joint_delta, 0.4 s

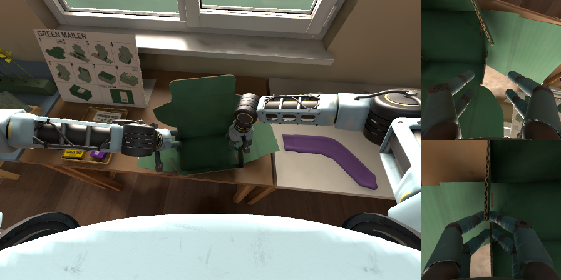R joints 74 32 -106 97 72 -67 -27, 425 -106 830, 0 0 -100, -13 99 0, 0, tips 19 -12 130, 19 3 129, -19 7 131, -19 -7 131. L joints 82 54 -116 134 34 -69 13, 400 156 907, 46 -3 -89, -11 99 -9, 54, tips 18 36 131, 19 -35 131, -19 -35 131, -19 35 131. Torso joints 763. Base. Head 0 62. Camera 118 0 1444, 47 0 -88, 0 -100 0

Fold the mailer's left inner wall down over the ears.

R500499500498501499499500t500505498i500491495m500486493r500514493 L570761504466868682093501t500500500i500500500m500500500r500500500 B500500500 E499500
